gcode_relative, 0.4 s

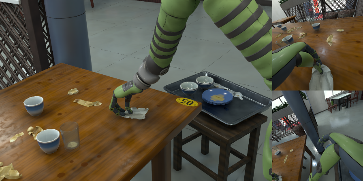R 597 -265 1029, 20 72 -66, 94 -34 -8, 118, tips 15 -28 141, 23 110 144, 6 110 144. L 644 228 767, 19 -21 -96, -73 -69 1, 11, tips 16 -28 146, 23 -54 144, 6 -54 143. Camera -35 1042 1407, 54 -70 -47, -81 -59 -5

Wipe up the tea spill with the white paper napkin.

T1 G91 G1 X0.0 Y0.5 Z0.2
T2 G91 G1 X-24.8 Y-16.7 Z0.3 A0.0 B0.0 C0.0 S11.1
T2 M100 (middle) -1.0 -0.5 0.7
